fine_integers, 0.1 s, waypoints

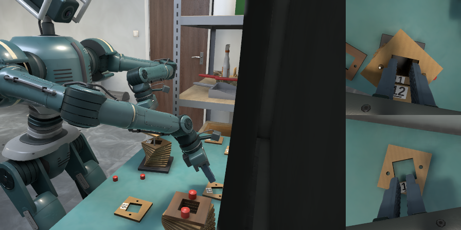R 601 29 839, 46 19 -86, 39 -92 1, 10. L 364 130 940, 33 7 -94, 18 -98 -1, 20. Base. Camera 720 -672 1281, -32 89 -31, 94 34 1
60140,2899,83887,-28852,-5857,-7784,1036,36405,12997,93995,-30452,-2748,-5224,2005,0,0,0

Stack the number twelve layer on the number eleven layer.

60145,2861,83933,-28828,-5849,-7828,1036,36382,12998,92329,-30525,-2748,-5255,2660,1,9,-3
